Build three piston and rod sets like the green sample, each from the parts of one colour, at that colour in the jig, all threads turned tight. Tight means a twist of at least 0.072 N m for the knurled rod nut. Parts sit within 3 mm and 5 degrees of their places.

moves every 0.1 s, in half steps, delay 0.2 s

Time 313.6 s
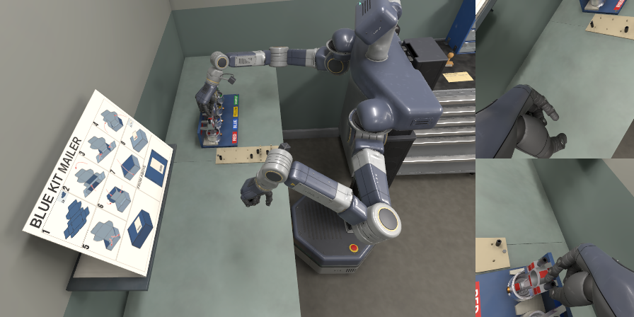C551 R447731509500600500429500430000t507538625i524554626m507545572r491541565l479540557e531699562 L500710375524597489587474457012t515473624i515435625m507457574r490460566l478461560e573687339

Rt508506498i496495498
Rt508507497i496494497
Rt508508497i497493497
hold
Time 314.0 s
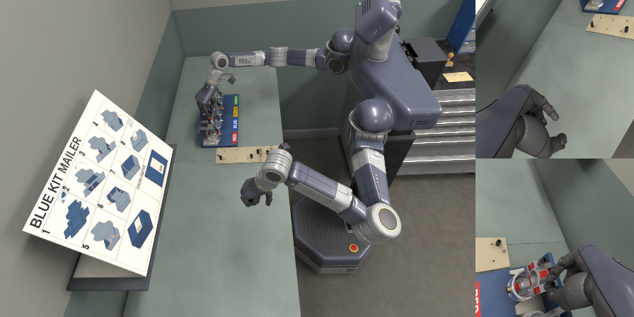C551 R447731509500600500429500430000t510536625i520557626m507545572r491541565l479540557e531699562 L500710375524597489587474457012t515473624i515435625m507457574r490460566l478461560e573687339

Rt504500500i499501500
Rt502497500i499504500
Rt502496500i499505500
Rt498497500i501504500
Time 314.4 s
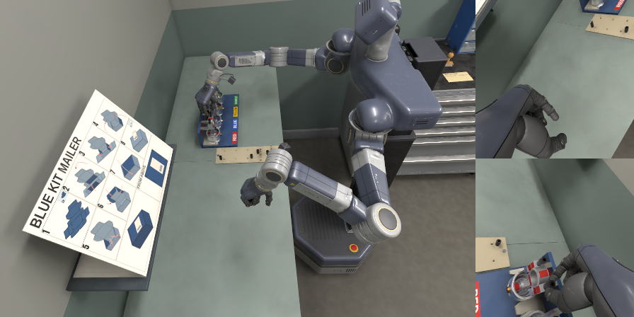C551 R447731509500600500429500430002t514534624i516558626m507545572r491541565l479540557e531699562 L500710375524597489587474457012t515473624i515435625m507457574r490460566l478461560e573687339

Rt493499500i506501500
Rt489503500i511497500
Rt489506500i511494500
Rt494507500i505494500
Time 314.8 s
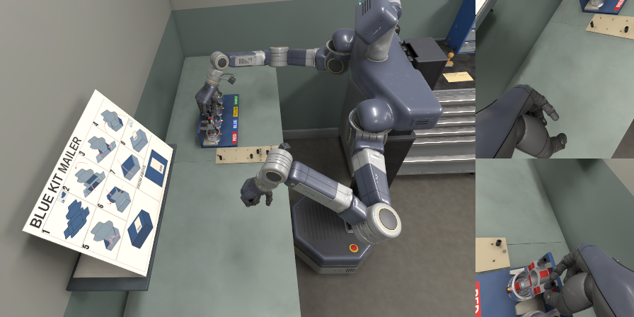C551 R447731509500600500429500430008t513531624i518563626m507545572r491541565l479540557e531699562 L500710375524597489587474457012t515473624i515435625m507457574r490460566l478461560e573687339

Rt501508499i499493499
Rt506509499i495491498
Rt507508499i495491498
Rt507504499i497495498
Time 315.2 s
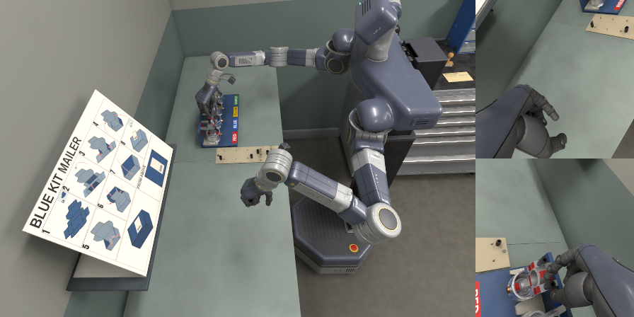C551 R447731509500600500429500430000t504538624i527556626m507545572r491541565l479540557e531699562 L500710375524597489587474457012t515473624i515435625m507457574r490460566l478461560e573687339

Rt507504499
Rt508504499i497496498
Rt508505499i496495498
Rt509505498i496495498
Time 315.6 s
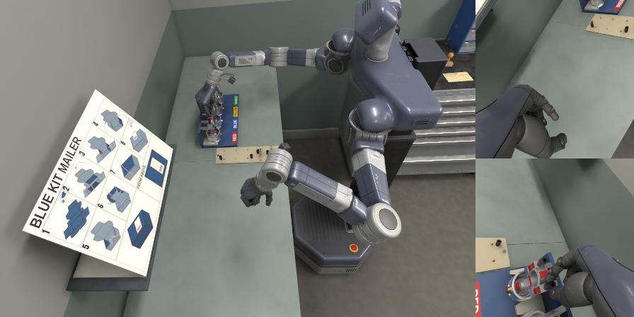C551 R447731509500600500429500430000t506539624i524555626m507545572r491541565l479540557e531699562 L500710375524597489587474457012t515473624i515435625m507457574r490460566l478461560e573687339

R504500502i496494497
Rt509507497i497493497
hold
hold
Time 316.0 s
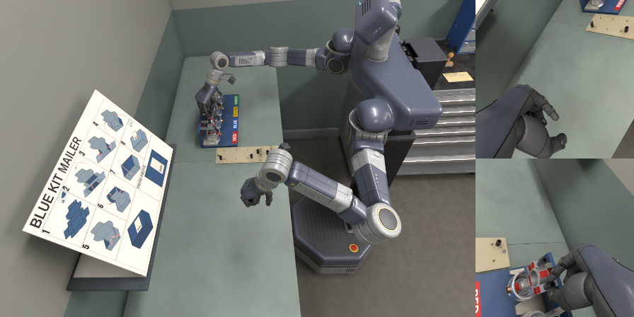C551 R447731509500600500429500430000t510536624i519557626m507545572r491541565l479540557e531699562 L500710375524597489587474457012t515473624i515435625m507457574r490460566l478461560e573687339

Rt503498500i499503500
Rt503495500i499505500
Rt501495500i500505500
Rt495498500i504502500
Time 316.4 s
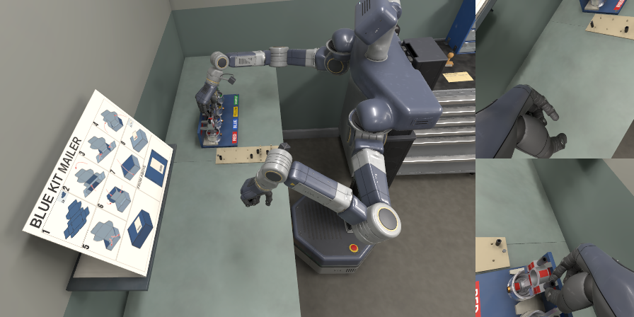C551 R447731510500600500428500430002t514535624i516559626m507545572r491541565l479540557e531699562 L500710375524597489587474457012t515473624i515435625m507457574r490460566l478461560e573687339

Rt490502500i509499500
Rt488505500i511495500
Rt492506500i508494500
Rt499507499i502493499
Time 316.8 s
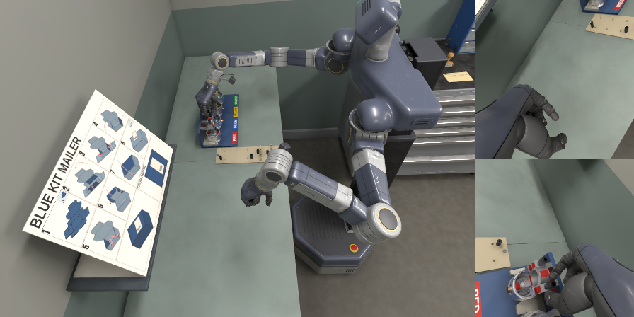C551 R448731509500600500429501430008t511531624i520562626m507545572r491541565l479540557e531699562 L500710375523597489587474457012t515473624i515435625m507457574r490460566l478461560e573687339

Rt505509499i497492498
Rt507509499i495491498
Rt507505500i496495499
hold
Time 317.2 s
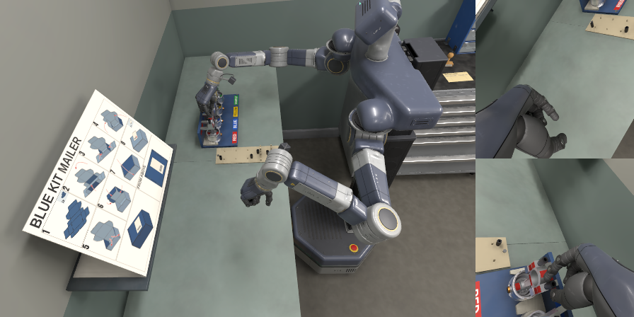C551 R447731509500600500429500430000t505539624i526554625m507545572r491541565l479540557e531699562 L500710375524597489587474457012t515473624i515435625m507457574r490460566l478461560e573687339

Rt507504499i497496498
Rt508505498i497496498
Rt508505498i496495498
Rt509506498i496494498
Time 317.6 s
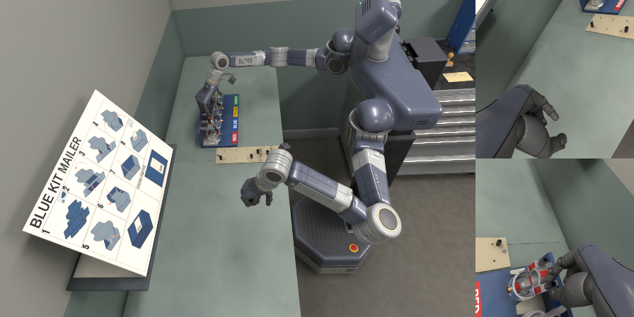C551 R448731509500600500429500430000t507538625i523555626m507545572r491541565l479540557e531699562 L500710375523597489587474457012t515473624i515435625m507457574r490460566l478461560e573687339

Ri496494498
Rt507508497i497493497
Rt507508497
Rt503499500i499501500
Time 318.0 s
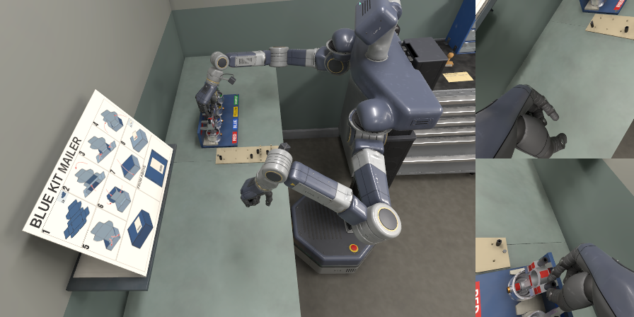C551 R447731509500600500429500430001t511536625i519558626m507545572r491541565l479540557e531699562 L500710375524597489587474457012t515473624i515435625m507457574r490460566l478461560e573687339

Rt502496500i499504500
Rt501495500i500505500
Rt497497500i502503500
Rt492500500i508500500
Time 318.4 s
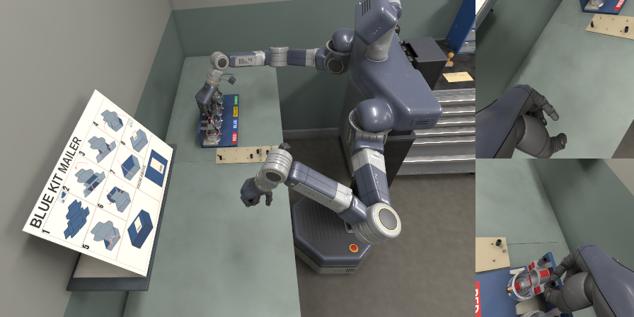C551 R447731509500600500429500430004t515533625i515560626m507545572r491541565l479540557e531699562 L500710375524597489587474457012t515473624i515435625m507457574r490460566l478461560e573687339

Rt488504500i511496500
Rt489506500i510495500
Rt496507499i504494499
Rt503508499i498492498
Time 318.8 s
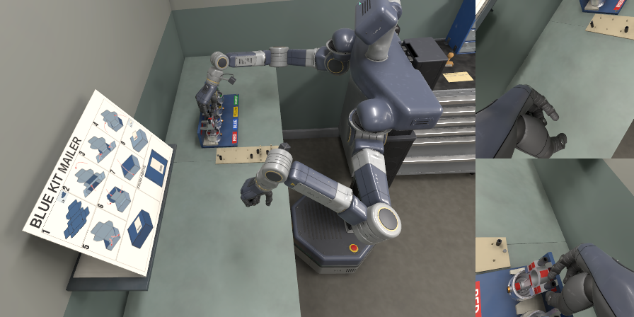C551 R448731509500600500428500430008t511531625i521562626m507545572r491541565l479540557e531699562 L500710375524597489587474457012t515473624i515435625m507457574r490460566l478461560e573687339

Rt507509499i495491498
Rt508506500
Ri497495499
Rt507504499i497495498
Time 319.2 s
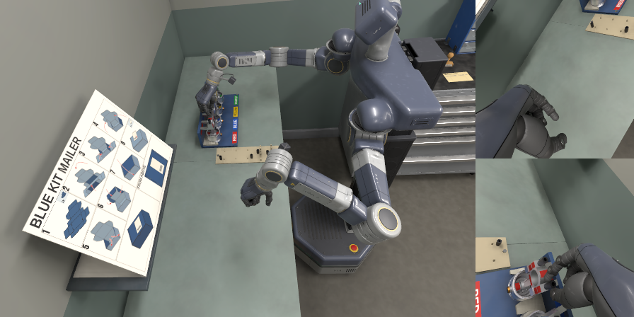C551 R447731509500600500428500430000t506539624i525554625m507545572r491541565l479540557e531699562 L500710375524597489587474457012t515473624i515435625m507457574r490460566l478461560e573687339

Rt507504499i496495498
Rt508505498
Rt509506498i496495498
Rt509507497i496494497
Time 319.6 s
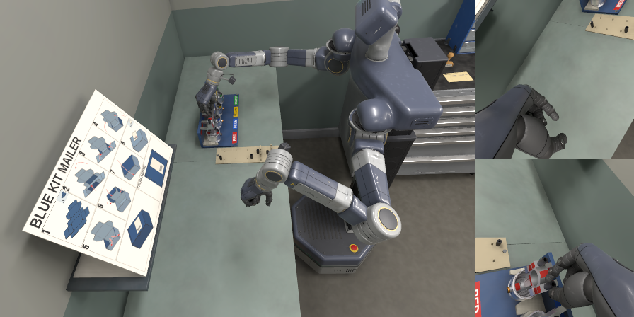C551 R447731509500600500429500430000t507538625i522555626m507545572r491541565l479540557e531699562 L500710375524597489587474457012t515473624i515435625m507457574r490460566l478461560e573687339

Rt509507497
hold
Rt503500500i499501500
Rt502497500i499503500
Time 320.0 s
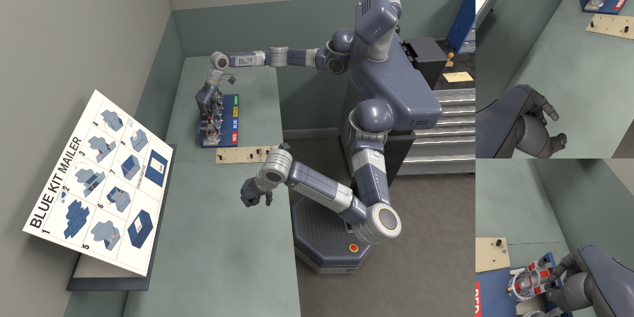C551 R447731509500600500429500430001t513535624i517558626m507545572r491541565l479540557e531699562 L500710375524597489587474457012t515473624i515435625m507457574r490460566l478461560e573687339

Rt501495500i499505500
Rt499496500i501504500
Rt494499500i506501500
Rt489503500i510498500
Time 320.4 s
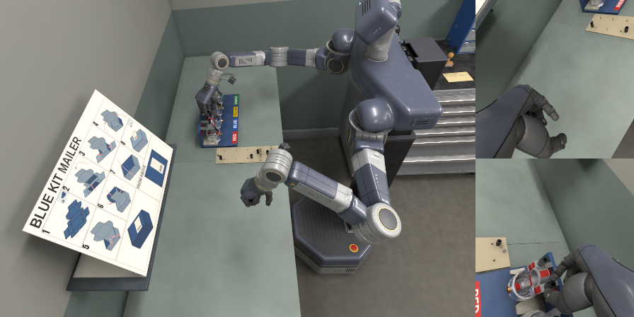C551 R448731509500600500429500430006t516532624i515561626m507545572r491541565l479540557e531699562 L500710375524597489587474457012t515473624i515435625m507457574r490460566l478461560e573687339

Rt488506500i510495500
Rt493507500i506494500
Rt500508499i500493499
Rt506509499i496491498
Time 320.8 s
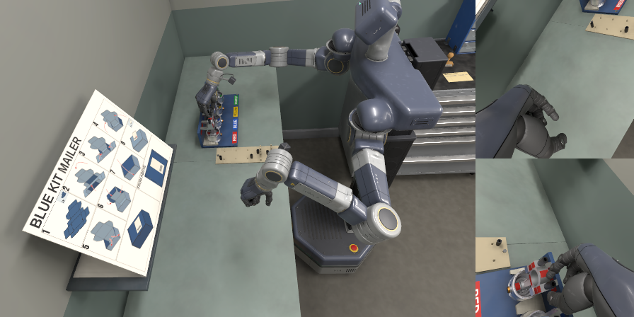C551 R447731509500600500429500430005t506533624i525561626m507545572r491541565l479540557e531699562 L500710375524597489587474457012t515473624i515435625m507457574r490460566l478461560e573687339

Rt507508499i495491498
Rt507504500i497495499
Rt507504499i497495498
Rt508504499
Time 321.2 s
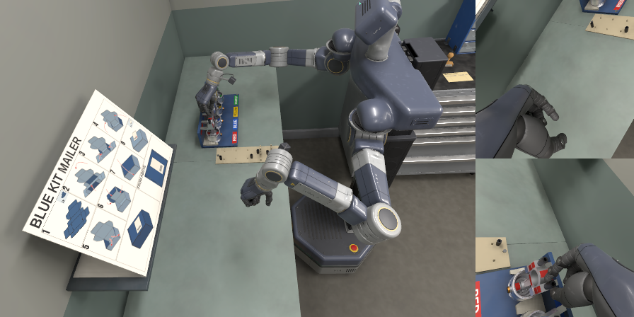C551 R447731509500600500428500430000t506539624i524554626m507545572r491541565l479540557e531699562 L500710375524597489587474457012t515473624i515435625m507457574r490460566l478461560e573687339

Rt508504498i496495497
Rt508505498
Rt509506498i496494498
Rt509507498i497494498
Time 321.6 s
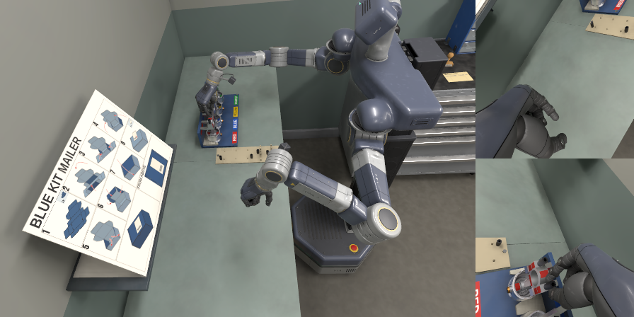C551 R447731509500600500429500430000t507538624i523555626m507545572r491541565l479540557e531699562 L500710375524597489587474457012t515473624i515435625m507457574r490460566l478461560e573687339

hold
Rt506508497
Rt503498500i499502500
Rt502495500i498505500
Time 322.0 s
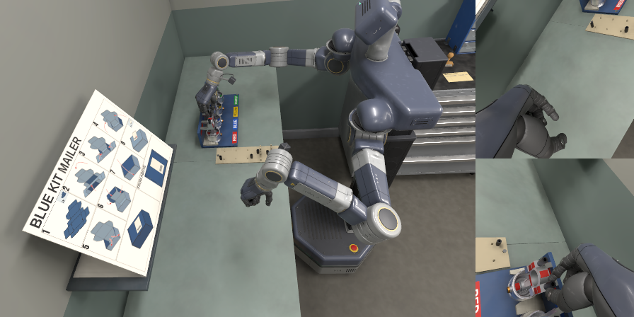C551 R447731509500600500429500430001t513535624i517558626m507545572r491541565l479540557e531699562 L500710375524597489587474457012t515473624i515435625m507457574r490460566l478461560e573687339

Ri499505500
Rt496497500i503503500
Rt491501500i509499500
Rt488505500i511495500
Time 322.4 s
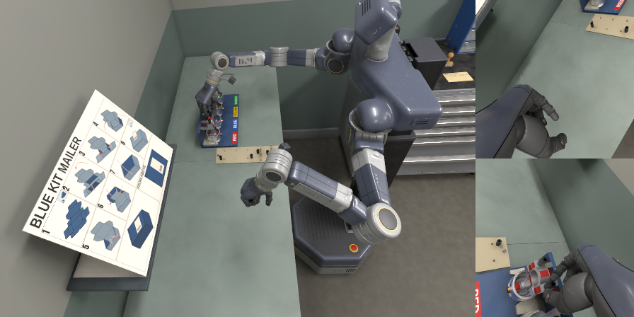C551 R447731509500600500429500430006t516532624i515561626m507545572r491541565l479540557e531699562 L500710375524597489587474457012t515473624i515435625m507457574r490460566l478461560e573687339

Rt491507499i509494499
Rt497507500i503493499
Rt503508499i497492498
Rt507509499i495491498
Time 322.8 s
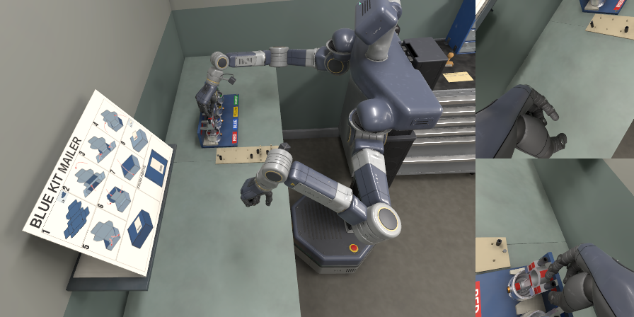C551 R447731509500600500429500430003t504534624i527559626m507545572r491541565l479540557e531699562 L500710375524597489587474457012t515473624i515435625m507457574r490460566l478461560e573687339

Rt508505500i496494499
Ri497495499
Rt507504499i497496498
Rt508505498i497495497
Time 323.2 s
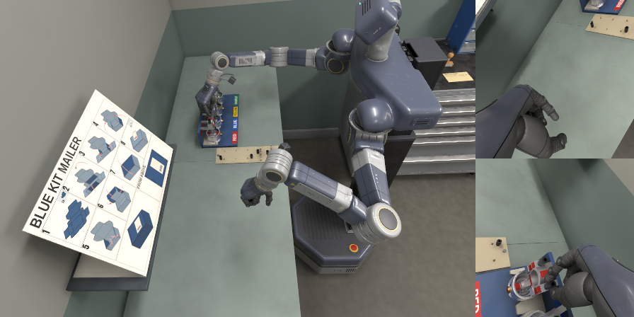C551 R447731509500600500428500430000t506539624i524554626m507545572r491541565l479540557e531699562 L500710375524597489587474457012t515473624i515435625m507457574r490460566l478461560e573687339

Rt508505498i496495497
Rt509506498i496495498
Rt509506498i496494498
hold
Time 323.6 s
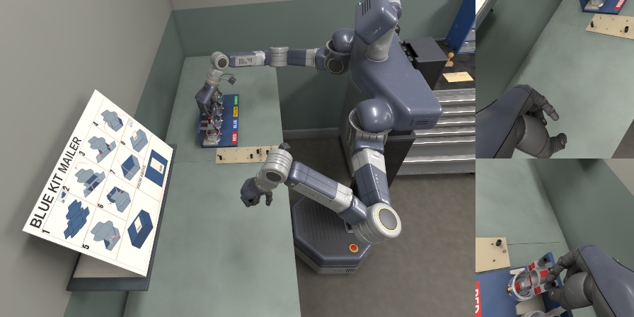C551 R447731509500600500429500430000t508537624i522556626m507545572r491541565l479540557e531699562 L500710375524597489587474457012t515473624i515435625m507457574r490460566l478461560e573687339

Rt507508497
Rt503499500i499501500
Rt502496500i499504500
Rt502495500i499505500
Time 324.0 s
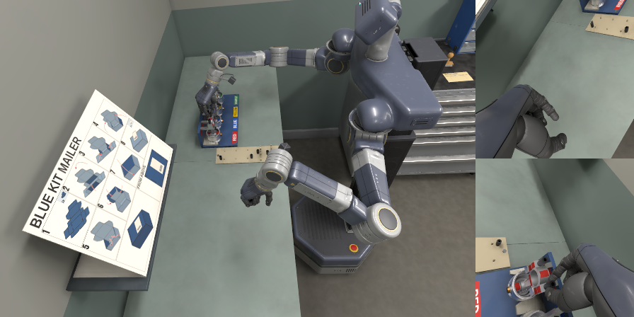C551 R447731509500600500429500430001t514535625i517558626m507545572r491541565l479540557e531699562 L500710375524597489587474457012t515473624i515435625m507457574r490460566l478461560e573687339

Rt498497500i501503500
R501500502t492500500i506501500
Rt488504500i510497500
Rt489506500i511495500
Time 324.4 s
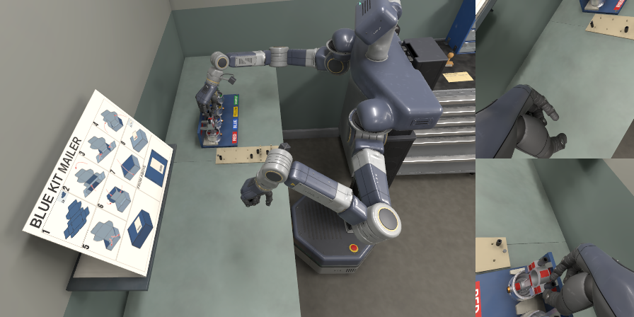C551 R448731509500600500429500430008t516531625i516563626m507545572r491541565l479540557e531699562 L500710375523597489587474457012t515473624i515435625m507457574r490460566l478461560e573687339

Rt495507499i506494499
Rt501508499i499492498
Rt506509499i495491498
Rt507508499i495491498
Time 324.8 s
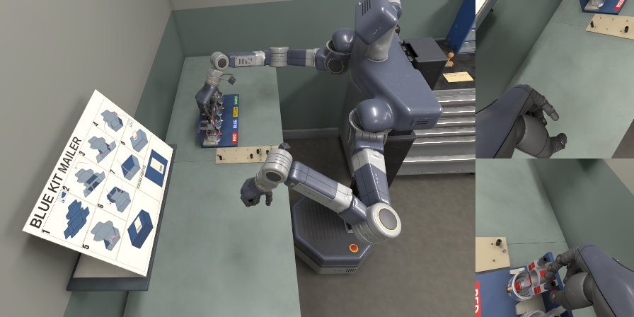C551 R447731509500600500429500430001t503536625i528558626m507545572r491541565l479540557e531699562 L500710375524597489587474457012t515473624i515435625m507457574r490460566l478461560e573687339

Rt507504500i497495499
Rt507504499i497495498
Rt508504499i497496498
Rt508504498i496495497
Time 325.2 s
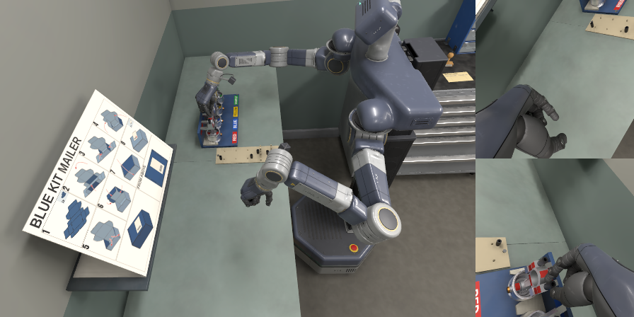C551 R447731509500600500429500430000t506539624i524554626m507545572r491541565l479540557e531699562 L500710375524597489587474457012t515473624i515435625m507457574r490460566l478461560e573687339

Rt509505498
Rt509506498i496494498
Rt509507498i497493498
hold
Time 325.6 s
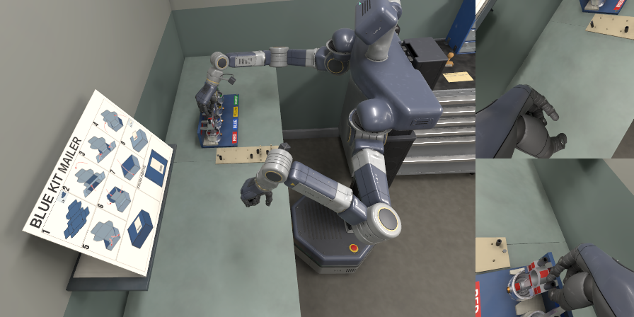C551 R447731509500600500429500430000t509537624i520557626m507545572r491541565l479540557e531699562 L500710375524597489587474457012t515473624i515435625m507457574r490460566l478461560e573687339

Rt506508497
Rt503498500i499502500
Rt502495500i499505500
Rt500496500
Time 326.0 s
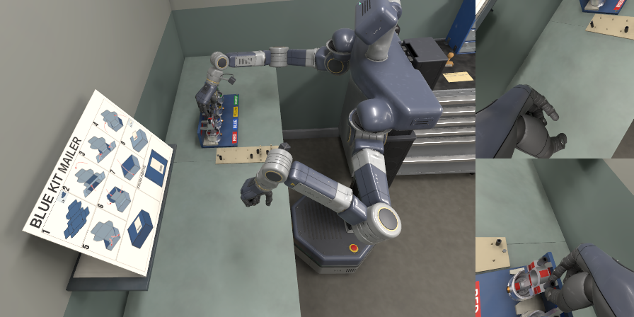C551 R447731510500600500428500430002t514535625i516558626m507545572r491541565l479540557e531699562 L500710375524597489587474457012t515473624i515435625m507457574r490460566l478461560e573687339

Rt495498500i504503500
Rt490502500i509499500
Rt488505500i511495500
Rt492506499i508494499
